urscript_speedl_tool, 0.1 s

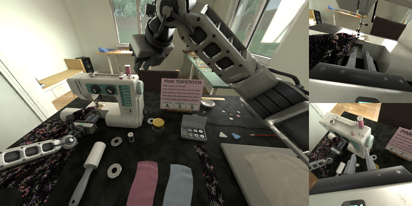R -47 104 376, -41 71 57, 81 0 59, 27. L -361 423 472, 10 13 99, 100 0 -10, 22. Base. Head 6 34. Camera 478, 0 57 82, 100 0 0

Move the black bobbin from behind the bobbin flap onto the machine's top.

speedl(in_tool([0.000, 0.000, 0.000, 0.00, 0.00, 0.00]), a=5) # right
rq_move(192) # right
speedl(in_tool([-0.002, 0.033, 0.064, 0.00, 0.04, 0.00]), a=5) # left
rq_move(204) # left
set_base([0.000, 0.000, 0.00])
set_head([0.00, 0.00])
